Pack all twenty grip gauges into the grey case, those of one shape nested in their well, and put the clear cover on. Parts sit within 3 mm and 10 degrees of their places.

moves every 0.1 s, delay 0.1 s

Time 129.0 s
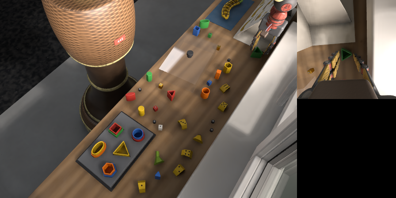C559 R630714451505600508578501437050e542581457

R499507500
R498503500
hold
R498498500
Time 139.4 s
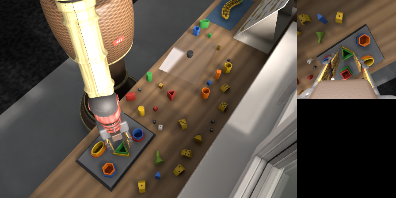C559 R472709330505600492408501461053e456549383

R538482528
R542486532501498500500
R544488533501497500500
R544490533502497500500
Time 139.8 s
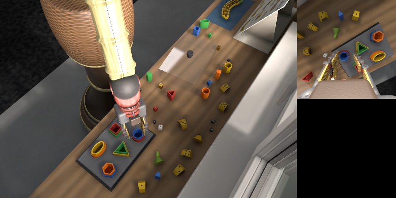C559 R487703341503600493409500458048e465541391

R544491533502498500500
R544492533502498500500
R544494534502498500500
R544495534501498500500
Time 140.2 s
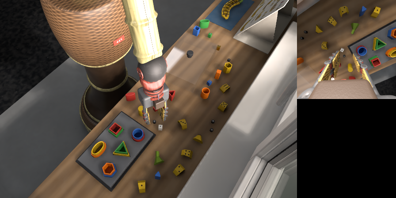C559 R506699354503600495411500455047e477538399

R544496533501498500500
R544497533502497500500
R544498532502497500500
R544499533502498500500
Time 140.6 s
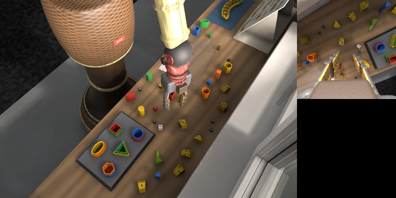C559 R524699368502600497412500452047e489537407

R544500533501498500500
R544502532501498500500
R544503532502498500500
R541506531502498500500
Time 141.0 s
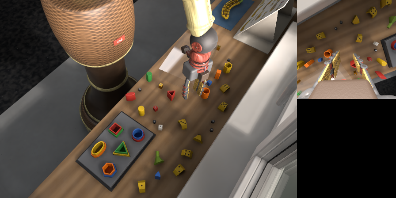C559 R543699382500600498414499450047e500539416

R539508529502498500500
R532511524501498499500
R522513517501498499500
R511514509
